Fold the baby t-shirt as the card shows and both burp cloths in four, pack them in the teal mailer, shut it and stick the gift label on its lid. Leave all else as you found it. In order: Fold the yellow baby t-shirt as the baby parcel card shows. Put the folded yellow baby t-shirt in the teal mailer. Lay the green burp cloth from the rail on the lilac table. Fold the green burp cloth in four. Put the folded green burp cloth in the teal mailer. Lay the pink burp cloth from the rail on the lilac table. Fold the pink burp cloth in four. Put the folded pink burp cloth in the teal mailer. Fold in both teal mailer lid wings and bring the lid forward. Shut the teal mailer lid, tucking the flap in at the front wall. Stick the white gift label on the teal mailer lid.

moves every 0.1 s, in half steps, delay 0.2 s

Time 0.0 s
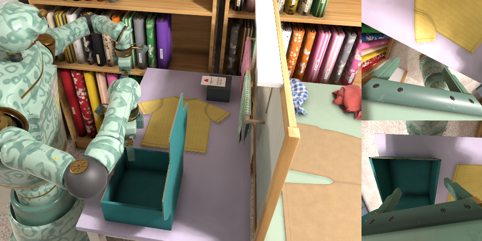C541 R461690432500600501491499600110e448642361 L445698535499600500508500400110e401657591

hold
B501502497
B505509490
L500500500 B511518481
R501500504 B516526472
B520532465
B523536459
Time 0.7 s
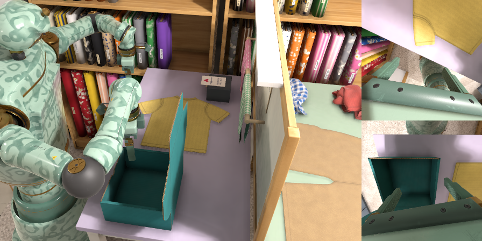C541 R463690433500600501496499600110e446642363 L451698537499600500504500400110e411657595

R499498499 B525539456
B525539456
B523537459
B520532464
B516526470
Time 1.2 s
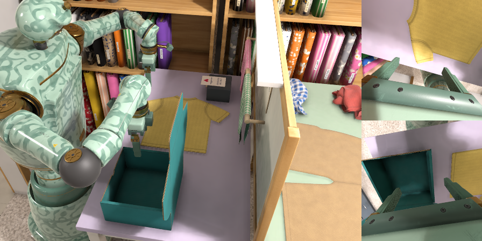C541 R470690437500600500511500599110e442642370 L474698541499600500488500401110e442657605

B512519479
B506510489
L497498500
hold
hold
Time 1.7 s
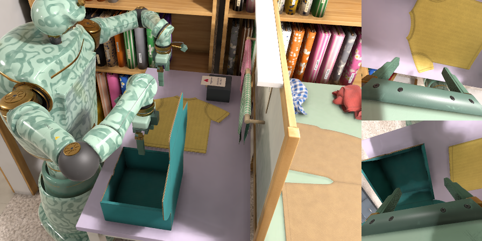C541 R472690438500600500518500598110e441642373 L484698542499600500482500402110e456657607

hold
hold
hold
R499500501500500500490 L497500500500500500493
R499502507 L493506499500496500500
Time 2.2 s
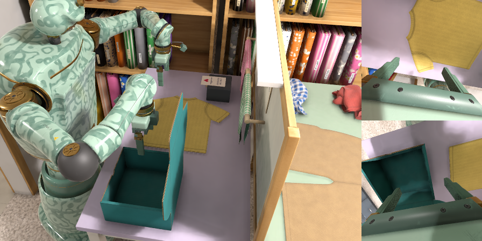C541 R472690438500600501518499598110e441642372 L483698542499600500482500402110e456657607

R499504518500500500480 L487512499500492500494
R496506533 L483516497500490500500
R496510547500500500490 L480518497500490500493
R496514558 L479522496500490500500
R496518564500500500490 L476524496500490500493
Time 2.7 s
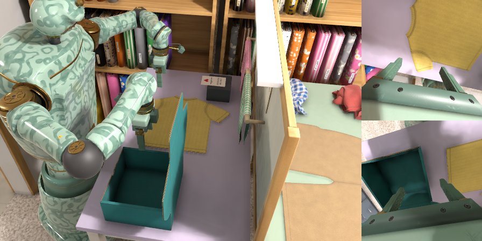C541 R472691444500600500518500598080e445643377 L480701541500600501488500401090e455658608

R493520566 L476526496500488500500
R491520565501500499490 L475526494500488500493
R493522561 L473526496500488500500
R493524555500500500496 L472528494499488499493
R491528548500500500500 L470530496499488499500
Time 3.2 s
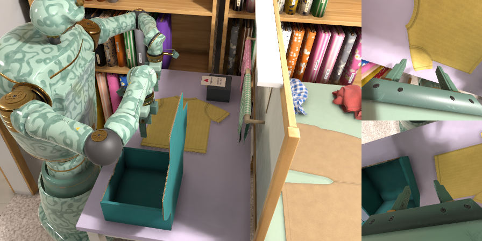C541 R470697461500600501518499598060e454646390 L474708540500600501499501400076e453660609

R490534544500500500496e517530537 L470530496500488500493
R490542541e514536534 L472528494500488500500
R490548541501500499495e513538535 L473528493500488500494
R490554541e511538537 L479526496500488500500
R487554538e508538537 L486516497
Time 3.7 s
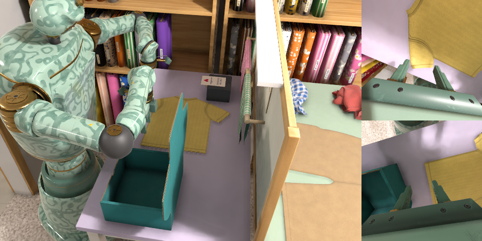C541 R468707472500600500518500598047e459654400 L467716539500600500510500400056e451664609

R490534524500498500500
R497512508
hold
hold
hold
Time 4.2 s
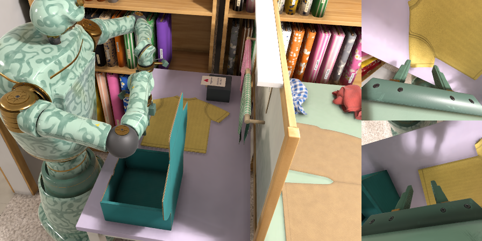C541 R467714478500600500517500599047e460658405 L465718538500600500513500401056e451665609

hold
hold
R497498500
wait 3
R500504503500500500497 L497504500500496503495
R497510506 L494510500500494506490
R496520510499500499497 L492516500501492507500
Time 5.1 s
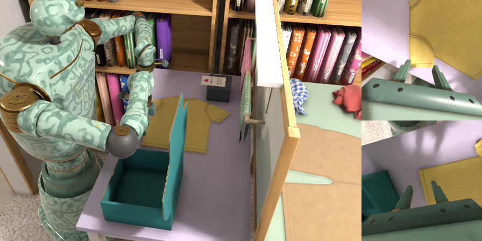C541 R467714478500600500517500599047e460659405 L465718538500600500513500401056e451665609

R494528514499500499494 L489520497501492507494
R494534517 L486524497501490507500
R496534518500500500497 L486526497501490507495
R496532516 L487524499501492507500
R493530513 L487522499501492507500
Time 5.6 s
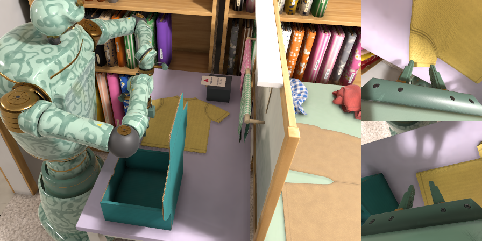C541 R466721481500600500517500599035e460663409 L462723538493600501521503402035e451667608

R494526508 L487520499501492504500
R496522504 L487518499500494503500
R496520504 L487516499500494503500
R496520504 L487516499501494504500
R497520503e494520503 L489514500
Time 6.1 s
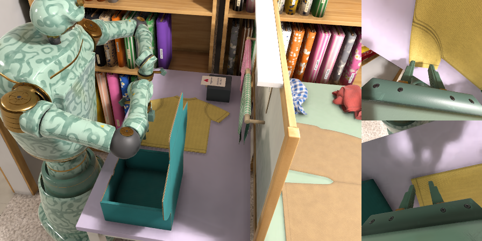C541 R465728484500600500517500598035e460667412 L459729538488599502527505404035e451670608

R499516501 L490512499501496501500
R499512501 L492508500501496501500
R499508501 L494506500501496501500
L497502500
hold
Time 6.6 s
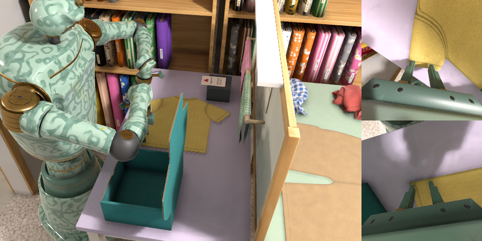C541 R464732484500600500517500599035e459670412 L457732538486599502530507405035e451672607

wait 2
L500500500
R497502500 L499502499
R497504500 L497504500
R500506500 L497506500
R500504500 L499504501
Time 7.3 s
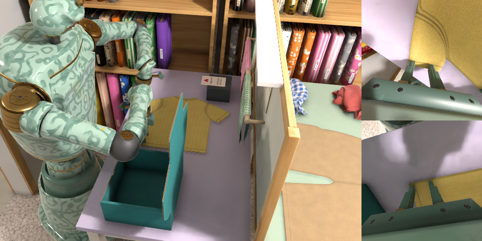C541 R464733484500600500517500599035e459671412 L457733537486599503531507405035e451672607

R500504500 L500504500
R500504500 L500504500
R500506500 L497504500
L497504500
R497504500 L497504500
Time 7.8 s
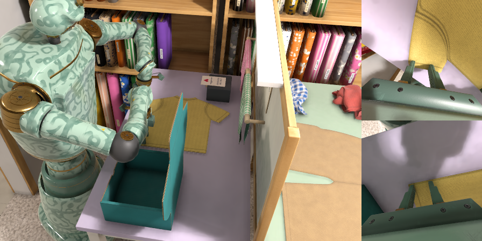C541 R464734484500600500517500599035e459671413 L456734538486599503531507405035e451673607

R499506501 L500504500
R500506500 L500504500
L500504500
hold
hold
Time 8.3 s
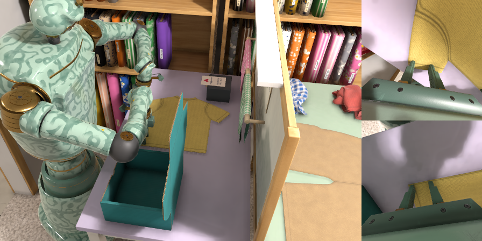C541 R464735485500600500517500599035e459672413 L456735538486599502531507405035e450673607

L499504501497500500500
L499504501496500499500
L499502501493500499500
L500502500492500497500
R499504499 L499504501493500499500
hold
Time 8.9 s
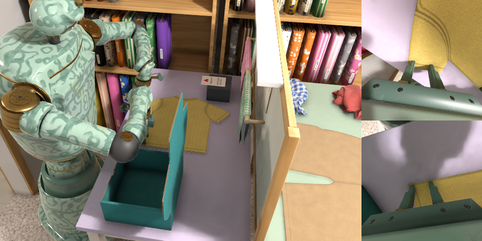C541 R464735485500600500517500599035e459672413 L456736538487599498531502405035e447672609

R500504500500500500496 L499504501500500500496
R499504501
R500504503500500500495 L499504499500498500495
R500504503
R500504503500500500497 L500504500500500500496
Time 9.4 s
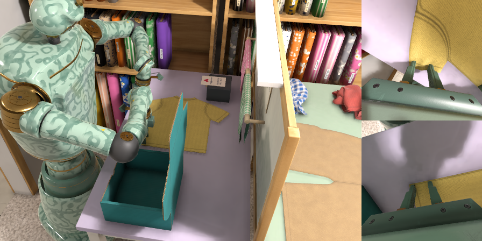C541 R464735485501600500517500599026e459672413 L456736538488599496531500405026e447672610

R500504503
R500504503500500500495 L499504501500500500496
R501506504
R501504504499500501496 L499504501500500500496
hold
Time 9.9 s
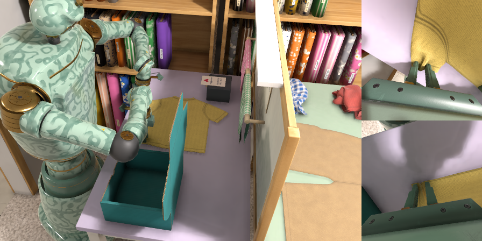C541 R464735485501600500517500599019e459672414 L456736538489599496531500405019e446672610

R500504503500500500496 L500504500499500501495
R500506503
R499504504500500500497 L499504501501500501497
R500504506
R500504503501500501497 L499504501500500500497
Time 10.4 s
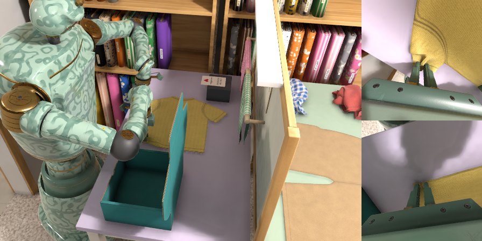C541 R464735486501600500517500599008e459672415 L456736538488599495531499405008e446672610

R500504503
R500506503
R501504504
R500504503
R500506503500500500490 L500506500501500501490
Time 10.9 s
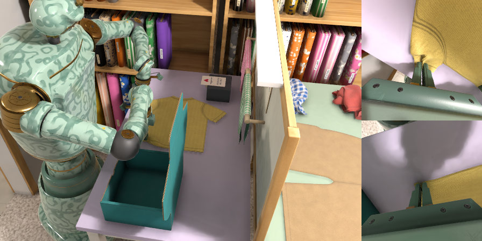C541 R465735487500600500517500598005e459672415 L456736538489599496531499405004e446672610

hold
hold
hold
R500502500 L500498500500502503500
R500498500500500503500 L503488500500506503500
R501496499501500504500 L504480499500508506500
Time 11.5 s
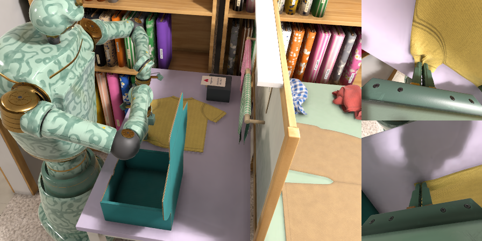C541 R465735487500600500517500599004e459672416 L456736538488599496531500405004e447672610

R501492499501500504500 L504474499501510507500
R504488499501500504500 L510470499501512507500
R506486500500500506500 L514468497501514507500
R506486500500500506500 L517466497500514508500
R506486500500500506500 L521464496501516510500
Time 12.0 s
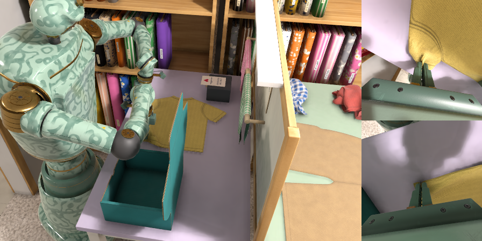C541 R465733487497600501517500599004e460670415 L458730537483599498523502403004e450669608

R508486497501500507500 L525464494503516508500
R510486496501500507500 L530464493503516508500
R511486497501502507500 L535466493501518510500
R513486499501500507500 L538468493501520510500
R514486497501500507500 L542474492501520510500
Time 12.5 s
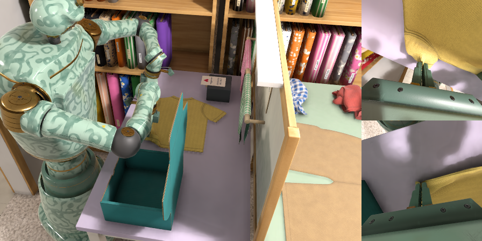C541 R468729487491600502517500599004e460668415 L465721536475597502508504400004e458666603

R514488497501500507500 L545478492501520510500
R516492496501500507500 L548482492501518510500
R517494497501500507500 L551486492501520510500
R517496497501500507500 L551494492503520511500
R517496497501500507500 L551500489503520511500
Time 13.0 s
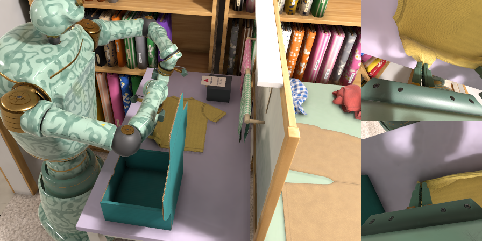C541 R472727486484599503517500598004e461667415 L477715534466594508491505401004e467663595

R517500497501500507500 L550506490501520510500
R517502497501500507500 L547510490500520508500
R514504497501500507500 L542516492501518510500
R513506496501500507500 L541520493501518510500e526496455
R511508497501500507500 L538524493501518507500e524494456
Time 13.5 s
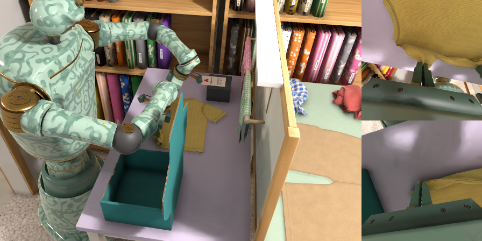C541 R476727485478597504517500598004e461666416 L490716531459590516472505404004e475663583

R510508499500500506500 L533528493501518507500
R507508499500500506500 L527530496501518507500
R507510499500500506500 L523530497500516508500
R507510499501500507500 L518530496501514507500e511508463
R504510499 L514530497501514507500e510506465
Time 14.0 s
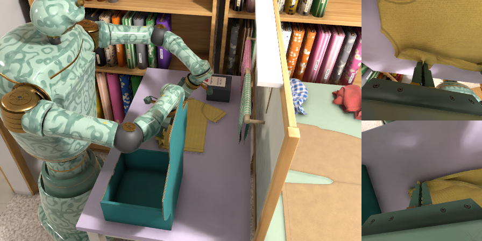C541 R479729485472596505517500598004e461667419 L499723530455586524457503410004e479665572

R501510499501500504500 L511526497500514506500e504512470
R501508499501500504500 L507524499500512506500
R503508500 L504522499501510504500
R501506499500500503500 L504520499500508503500
R500504500
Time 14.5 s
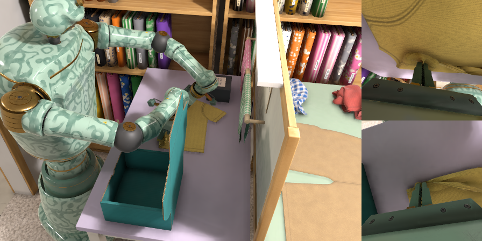C541 R480731485467594506518500598004e461669420 L502730529452582530447500415004e481668564

L500502500500502500500
hold
hold
R501500499 L504498499
R506500497 L508498497500502500500
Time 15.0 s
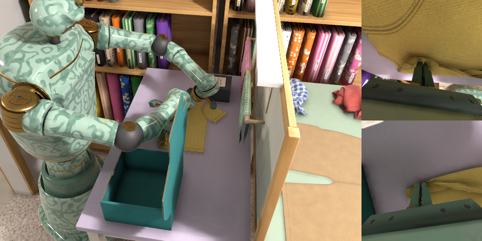C541 R481732485466594506517500598004e461669421 L503732529452582532445500417004e481669563

R511498497 L511498494
R513498496 L513498496
R514498497 L514498494500502500500
R516500496 L516498493
R516500496 L517498494500504497500
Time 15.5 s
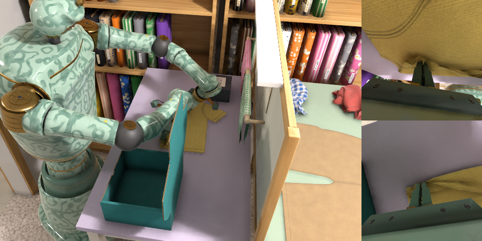C541 R483732484466594506517500598004e461668422 L505732528452582532444500417004e481669559

R514500494 L517498494
R513498496 L514498494
R513498496 L514498494500502500500
R511500497 L513498496
R508500497 L510498496500502500500
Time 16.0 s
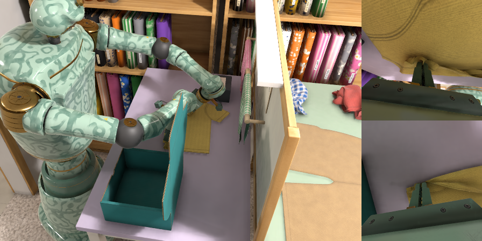C541 R487732483466594506517500598004e462667424 L510732527453582533442500418004e482669554

L506498497
R501498499
hold
hold
R497498500500500497500 L497494500500496497500
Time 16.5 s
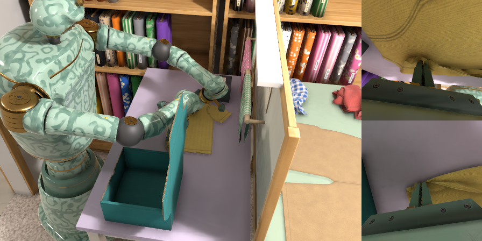C541 R489732482466594506517500598004e462667424 L512732526454582534441500419004e482669551

R496496501 L493490501500492497500
R496492501499500496500 L490484501499490496500
R493492501499498496500 L487482501499488496500
R490490501500498494500 L482480504499486493500
R489490503500500494500 L477478506499484493500
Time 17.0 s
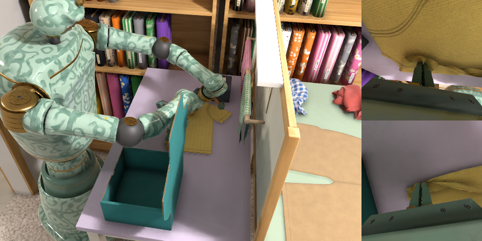C541 R488731483468595505517500598004e462666423 L510729526454583531446501416004e482667556

R486490503499500493500e499504484 L472476506499482493500
R483490503499500493500 L465478507499482493500
R479492504499500493500 L458478508497480492500
R476490504499500493500 L450478510497478492500
R472492506499500493500 L443482511497478492500e474496565
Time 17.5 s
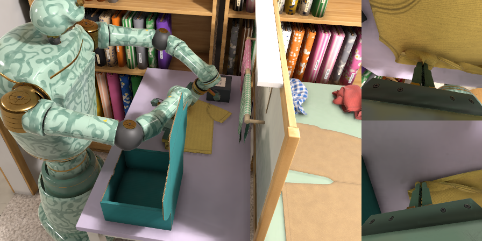C541 R485729483474596504517500599004e461666419 L503724528456587523459504409004e480662571

R472494506499500493500 L436486513499478493500
R469496506497500492500 L434490513499478493500
R466498506499500490500 L432494514497476492500
R465500507500500492500 L431498515499476490500
R466502506499498493500 L429502514499476490500
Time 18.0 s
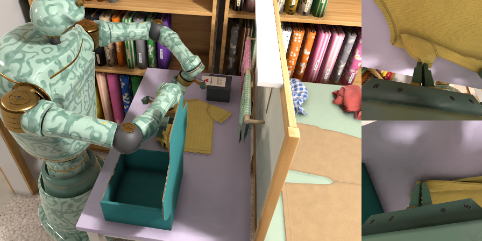C541 R478727485481598503517500599004e461666415 L488721531461591513478505402004e472661587

R467504507497498492500 L432506514499478490500
R469506506497500492500 L436510513497478492500
R472506506499500493500 L442514513497478492500
R475506506499500493500 L448518510497478492500
R479508504500500492500 L455520508500480492500
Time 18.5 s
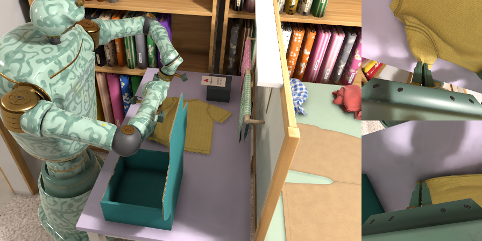C541 R469729486489599501517501599004e461667415 L471722534468595504499504400004e462661601

R480510503500500492500 L460520508500480492500
R484510501499500493500 L467520507499482493500
R486508503497500494500 L475520506499484493500
R489508503499500496500e497512503 L482518504499486493500
R493508501500500494500 L486516503499486493500
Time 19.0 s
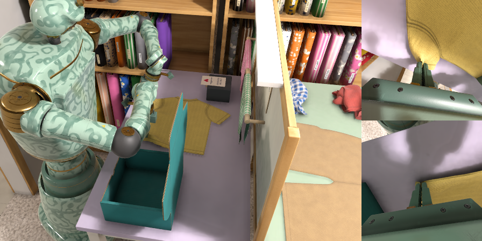C541 R464731487496600500517500599004e460669415 L461727536475597498517502401004e454663607

R496506499500500494500 L489514503499488496500
R497504500 L493512501499490496500
R497502500499500499500 L496508501
hold
R500500500
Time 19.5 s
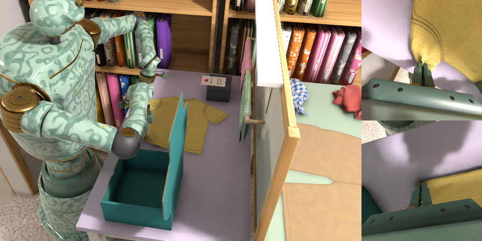C541 R463733487500600500517500599004e460670415 L458731537480598494527500404004e451664609

hold
L500498500
R499498499501500501500 L501496499501502501500
R500498500501500504500 L501494499500504503500
R500498500500500506500 L503492500501506504500
R500498500500500506500 L504490499500506506500
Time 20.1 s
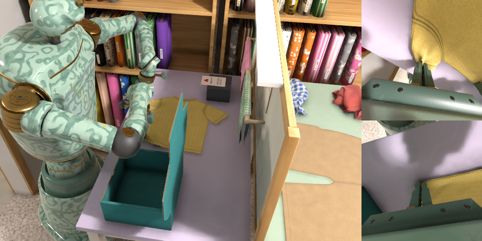C541 R463733487499600500517500599004e460670415 L458731537479598495526500404004e452664609

R501496499501498507500 L507490499500508506500
R503496497503498508500 L508488497500510506500
R501496499501500510500 L510486496501510507500
R503496500501500510500 L513486496503512508500
R506496500501500510500 L516488496503512508500
